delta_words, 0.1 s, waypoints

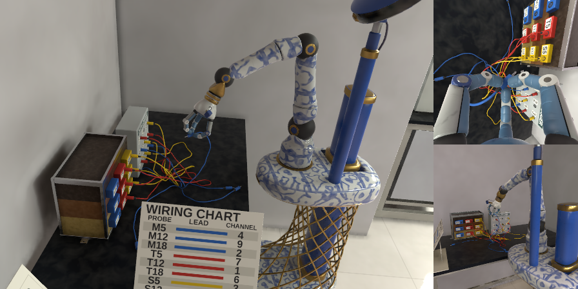R -46 711 1279, -44 86 -26, -82 -27 50, 11, tips 0 -14 132, 11 6 131, -12 8 132. Base. Camera 990, 4 50 86, 100 -7 0

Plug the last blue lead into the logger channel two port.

R left 28 down 5 away 74 cw 18 tipleft 1 close 11t500504498i499499500m504496497 B500500500
